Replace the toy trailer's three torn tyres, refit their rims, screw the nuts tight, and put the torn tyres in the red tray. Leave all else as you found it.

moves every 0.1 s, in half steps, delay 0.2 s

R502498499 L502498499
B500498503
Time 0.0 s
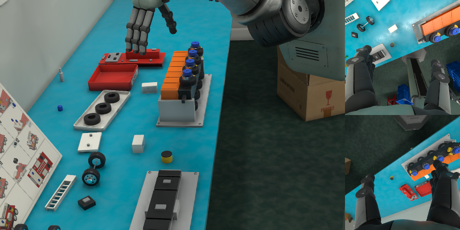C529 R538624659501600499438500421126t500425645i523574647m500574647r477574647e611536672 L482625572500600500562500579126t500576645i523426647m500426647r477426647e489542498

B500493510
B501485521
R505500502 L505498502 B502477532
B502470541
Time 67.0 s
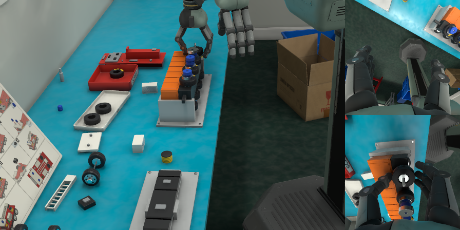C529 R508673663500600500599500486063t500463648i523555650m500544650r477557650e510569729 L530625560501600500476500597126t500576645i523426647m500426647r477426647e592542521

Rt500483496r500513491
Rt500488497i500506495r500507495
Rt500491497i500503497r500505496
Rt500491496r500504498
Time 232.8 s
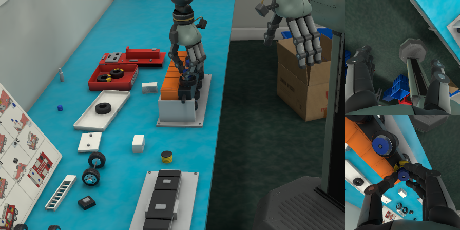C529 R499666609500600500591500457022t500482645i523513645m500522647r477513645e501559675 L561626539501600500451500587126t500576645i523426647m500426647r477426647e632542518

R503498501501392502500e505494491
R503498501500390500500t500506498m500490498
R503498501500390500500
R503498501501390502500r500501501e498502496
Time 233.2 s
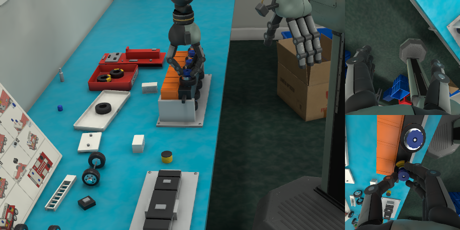C529 R500666608500600500593500537022t500482645i523513646m500522647r477513645e503557674 L561625539501600500451500587126t500576645i523426647m500426647r477426647e632542518

R502498504501390502500i500501500m500491498
R502498504500392500500t500505498m500492498e499502498
R502498504500390500500m500493498r500501500e501502497
R504498503500392500500t500504499i500501500
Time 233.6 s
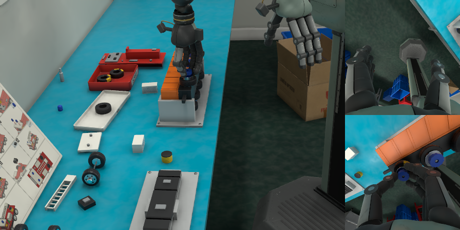C529 R500666608500600500535500594022t500482645i523513646m500521647r477514646e503556674 L561625539501600500451500587126t500576645i523426647m500426647r477426647e632542518

R504498503501390502500m500492498e497504499
R502498504501392502500t500506498
R502498504500390500500e496506502
R502498504500390500500
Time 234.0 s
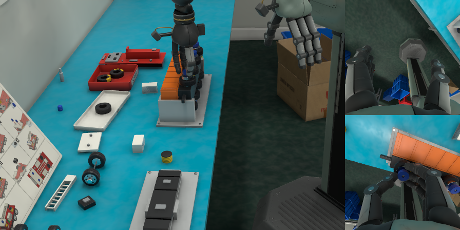C529 R500666608500600500456500590023t500481645i523514646m500521647r477515646e503556674 L561625539501600500451500587126t500576645i523426647m500426647r477426647e632542518

R502498504500390500500
R502498504500390500500
R500498504500398500500t500505499m500494498
R499498503500438500500t500502500m500498500
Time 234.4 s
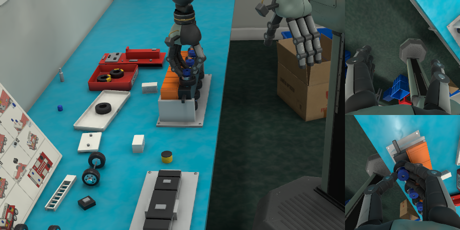C529 R501666608500600500404500528022t500481645i523514646m500521647r477515646e504554673 L561625539501600500451500587126t500576645i523426647m500426647r477426647e632542518

R501498502500484500500t500499500m500501500
R501500502498542501500i500501500r500501500
R501500502498588501500t500499500i500502500m500501500r500502500
R500498500500606500500t500499500m500501500
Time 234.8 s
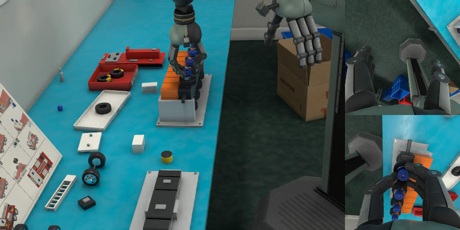C529 R501666608500600500400500496025t500480646i523514646m500522648r477515646e505554673 L561625539501600500451500587126t500576645i523426647m500426647r477426647e632542518

R500498500499610498500t500497500i500504500m500503500r500504500
R500498500497608499500t500494499i500508500m500505499r500507500e488520503
R501500502500610500500m500503499
R501500502500610500500t500497500i500506501m500500499r500505501
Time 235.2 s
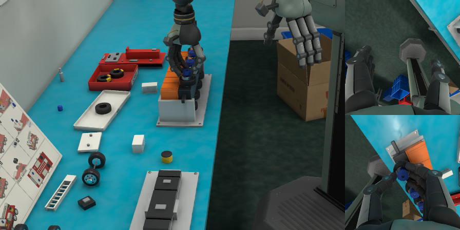C529 R500666608500600500427500568029t500478646i523517646m500524648r477518646e502558675 L561626539501600500451500587126t500576645i523426647m500426647r477426647e632542518

R501500502500610500500t500499500
R501498502500610500500
R499498503500610500500e492518502
R499498503500608500500i500501500
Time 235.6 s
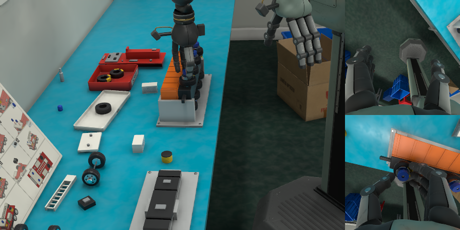C529 R500666608500600500501500600034t500474645i523524646m500525647r477524647e499564676 L561625539501600500451500587126t500576645i523426647m500426647r477426647e632542518

R501498502498608501500
R501500502498610501500e491520504
R500500504499610498500
R500498504499610498500e499504498
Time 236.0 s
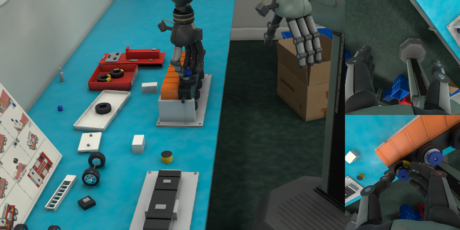C529 R500666608500600500574500567034t500474645i523524647m500525647r477524647e497567677 L561625539501600500451500587126t500576645i523426647m500426647r477426647e632542518

R502498504500610500500e503494496
R504498503500610500500
R504498503500608500500e499502498
R500498504500608500500e503492496
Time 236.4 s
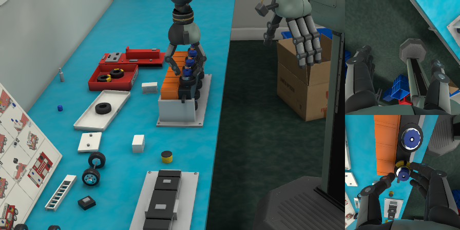C529 R500666609500600500600500490034t500474645i523525647m500525647r477524647e497569678 L561625539501600500451500587126t500576645i523426647m500426647r477426647e632542518

R501498502498610501500
R504500503497610499500e500502500
R502500504499610498500e504494498
R502498504500608500500
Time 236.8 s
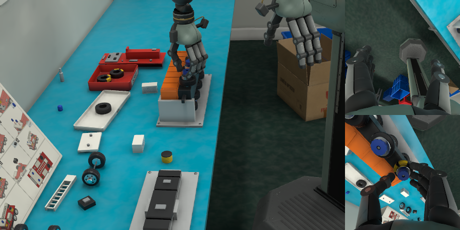C529 R500666609500600500560500420034t500474645i523525647m500525647r477524647e497568678 L561625539501600500451500587126t500576645i523426647m500426647r477426647e632542518

R504498503500608500500e499502498
R504498503499610498500e503494496
R503498501497608499500t500502500i500498500m500498500r500498500
R504500500498610501500t500505500i500495500m500495500r500495500e493516499
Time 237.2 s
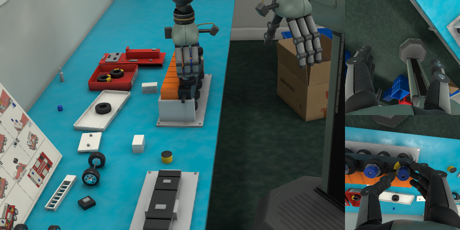C529 R500666609500600501483501402034t500474645i523525647m500525647r477524647e497567678 L561625539501600500451500587126t500576645i523426647m500426647r477426647e632542518

R503500501500604500500t500505500m500495500r500495500
R503498501500564500500t500505500i500495500m500495500r500495500
R501500502500522500500t500502500i500499500m500499500r500499500
R501498502t500503499i500499499m500498499r500499499
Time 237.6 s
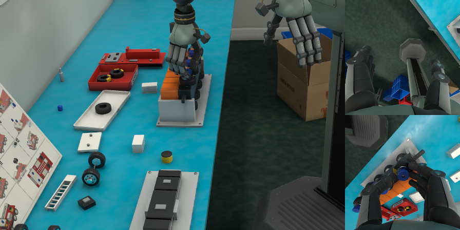C529 R500666609500600500419500441027t500478645i523521647m500522647r477520647e496571678 L561625539501600500451500587126t500576645i523426647m500426647r477426647e632542518

Rt500507497i500498499m500496498r500497499
Rt500511495i500495498m500493497r500495498
Rm500493498
Rt500510497i500496499m500492498r500496499
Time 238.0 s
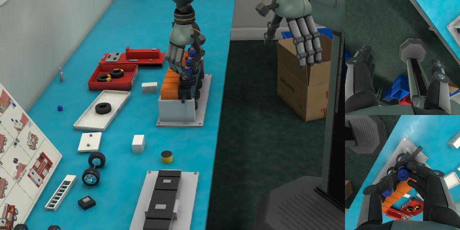C529 R500666609500600500417500444023t500481644i523518645m500521646r477517646e496571678 L561625539501600500451500587126t500576645i523426647m500426647r477426647e632542518

R499496503m500491498
hold
Ri500499500m500490498r500498500
Rt500510497i500498500
hold
R499498503500476500500m500489497r500499500
R499498503500432500500t500511496i500499500r500499500e505486497
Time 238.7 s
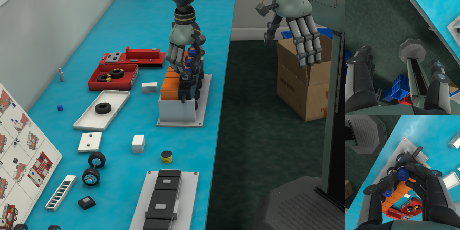C529 R501666609500600500417500444022t500482644i523513644m500521647r477512645e496571678 L561625539501600500451500587126t500576645i523426647m500426647r477426647e632542518

R499498503500402500500t500510496
R499498503500392500500
R499498503501390502500t500509497m500490497e510480493
R499498503501390502500t500508497i500501500r500501500
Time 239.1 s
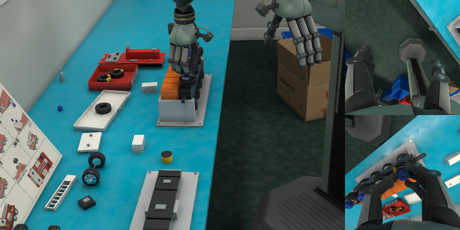C529 R500666609500600500457500410022t500482644i523512644m500521647r477511645e497568678 L561625539501600500451500587126t500576645i523426647m500426647r477426647e632542518

R499496503500390500500
R498498501500390500500t500507498i500501501e509480491
R500498500501390502500
R501498502501390502500
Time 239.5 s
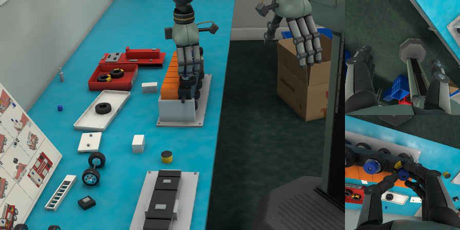C529 R500666609500600500538500407022t500482644i523512644m500522647r477511645e499563678 L561625539501600500451500587126t500576645i523426647m500426647r477426647e632542518

R501498502501390502500e513480489
R501498502501390502500
R501498502502390499500m500491498
R503498501502390499500t500506498r500501501
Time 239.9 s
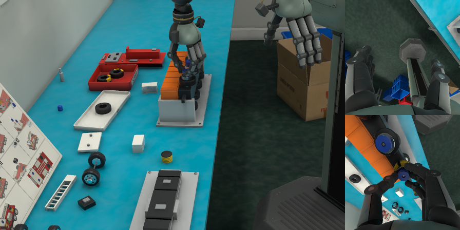C529 R499666609499600500594500465022t500482645i523513645m500522647r477512645e501559676 L561626539501600500451500587126t500576645i523426647m500426647r477426647e632542518

R503498501501390502500i500501500m500492498e505492493
R503498501501390502500t500505498
R503498501500392500500r500501500e502496495
R504498503500390500500t500504498i500501500e497504499
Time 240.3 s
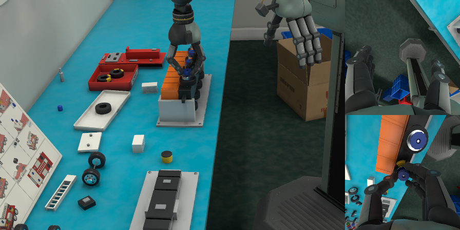C529 R500666608500600500589500545022t500482645i523513645m500522647r477513645e503556674 L561626539501600500451500587126t500576645i523426647m500426647r477426647e632542518

R502498504500390500500
R502498504500390500500t500506498m500492498e497504499
R502498504501390502500t500509497i500499500m500492498r500499500
R502498504501390502500t500511496i500498499m500491497r500498499e501500497
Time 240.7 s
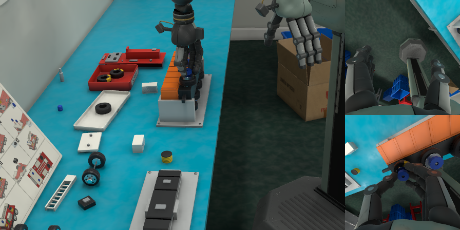C529 R500666608501600500527500596023t500480645i523514645m500521647r477513645e503556674 L561626539501600500451500587126t500576645i523426647m500426647r477426647e632542518

R504498503500390500500e498504501
R502498504500390500500
R502498504500392500500t500510497i500499500r500499500e496504502
R503498505500390500500m500490497
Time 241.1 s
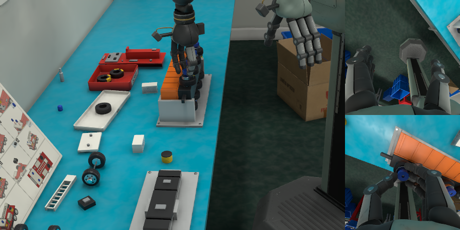C529 R500666608500600500447500585022t500481645i523513645m500521647r477512645e503556674 L561626539501600500451500587126t500576645i523426647m500426647r477426647e632542518

R500498504500390500500
R500498504501390502500
R500498504500414500500t500505499m500495499
R500498504500458500500t500500499m500499500
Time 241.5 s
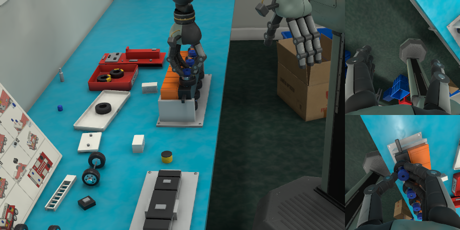C529 R501666609500600500402500519022t500482645i523512645m500521647r477511645e504554673 L561625539501600500451500587126t500576645i523426647m500426647r477426647e632542518

R499498503498514501500t500499500i500501500m500501500r500501500
R499498503498566501500i500502500r500502500
R501498502499598498500t500499500m500501500
R500498500499606498500i500502500m500501500r500502500e487520502
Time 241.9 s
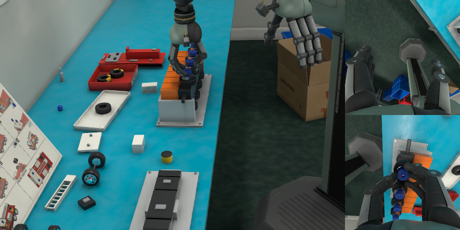C529 R501666609500600500400500505025t500480645i523512645m500522647r477511645e504554674 L561626539501600500451500587126t500576645i523426647m500426647r477426647e632542518

R500500500500608500500t500495499i500506500m500505499r500506500
R500500500500608500500t500494499i500509501r500509501
R500498500500608500500m500502500r500509502
R501498502500608500500t500497500i500506501m500499500r500507501e490520503
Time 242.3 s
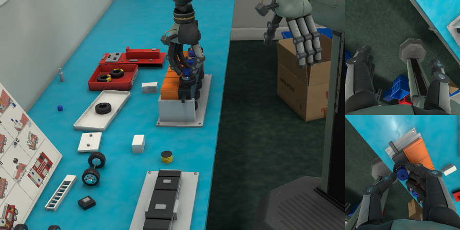C529 R500666609500600500433500575030t500477645i523516645m500525647r477515645e501559675 L561625539501600500451500587126t500576645i523426647m500426647r477426647e632542518

R501500502498606501500r500504501
R501500502498606501500t500500501i500502501
R499498503500608500500e492518502
R499498503499608498500r500501500
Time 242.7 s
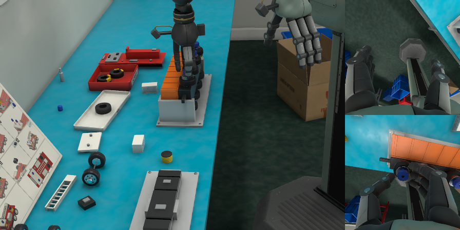C529 R500666608500600500509500600034t500473644i523523646m500525647r477523646e499564677 L561625539501600500451500587126t500576645i523426647m500426647r477426647e632542518

R501498502499608498500
R500500504500608500500
R499500503500608500500e495512498
R501500502500606500500e502494495
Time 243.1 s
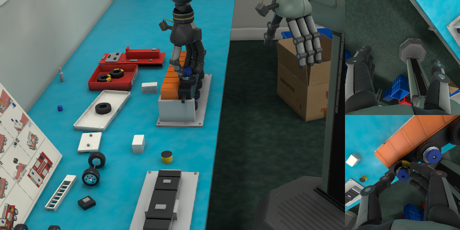C529 R500666609500600500579500562034t500473645i523524647m500525647r477524646e497568678 L561625539501600500451500587126t500576645i523426647m500426647r477426647e632542518

R502498504500606500500e503494496
R502498504500606500500
R502498504497608499500e501498502
R502500504497610499500
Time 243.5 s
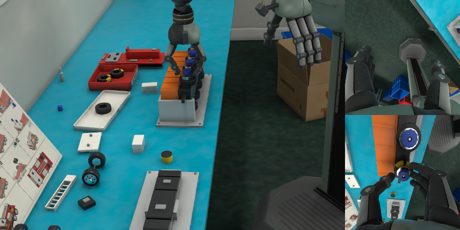C529 R500666609500600500599500486034t500473645i523524647m500525647r477524646e497569678 L561626539501600500451500587126t500576645i523426647m500426647r477426647e632542518

R504498503500608500500e498504496
R504500503500608500500e504494494
R501498502500608500500
R504498503499608498500e496510500
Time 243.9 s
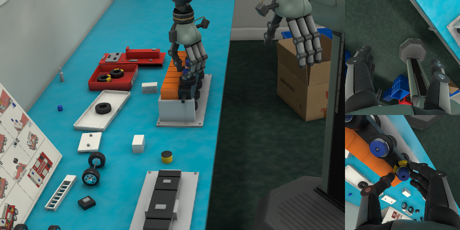C529 R500666609500600500558500418034t500473645i523524647m500525647r477524646e497567678 L561625540501600500451500587126t500576645i523426647m500426647r477426647e632542518

R504500503499608498500e499500498
R504500503500610500500e503494496
R503498501498608501500t500504500i500497500m500496500r500497500
R502498499498608501500t500506500i500495500m500495500r500495500e494516501
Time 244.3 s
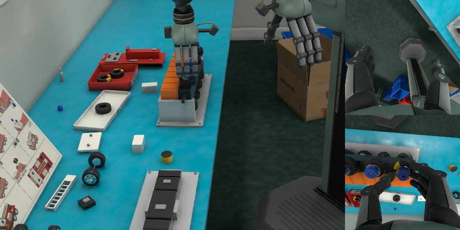C529 R500666609500600501480501402034t500473645i523524647m500525647r477524646e497568678 L561625539501600500451500587126t500576645i523426647m500426647r477426647e632542518

R503500501500584500500i500495500m500495500
R503498501500540500500t500506500i500495500m500495500r500495500
Rt500501500i500499500m500499500r500501500
Rt500505498i500499499m500497499r500499499
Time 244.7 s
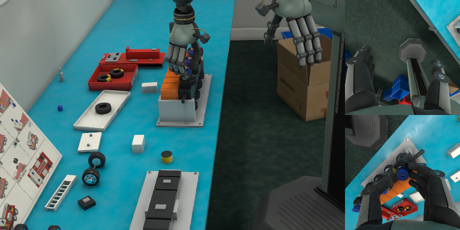C529 R500666609500600500423500436025t500478645i523520647m500521647r477520646e496570678 L561625539501600500451500587126t500576645i523426647m500426647r477426647e632542518

Rt500510496i500497499m500494498r500497499
R502500504500476500500t500512495i500495498m500492497r500494498
R499498503500432500500
R499498503500402500500t500511496i500496499m500490497r500496499e507482497
